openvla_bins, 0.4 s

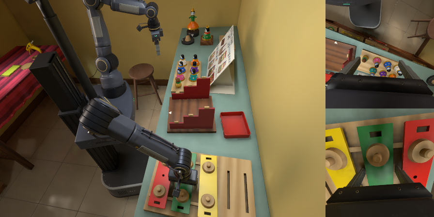R 92 333 819, 12 68 72, -97 -9 24, 86. L -33 -375 1172, 12 68 72, -11 -71 69, 110. Base. Camera 1670, -12 -68 -72

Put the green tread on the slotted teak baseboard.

128 128 128 128 128 128 143 128 128 128 128 128 128 255 128 128 128
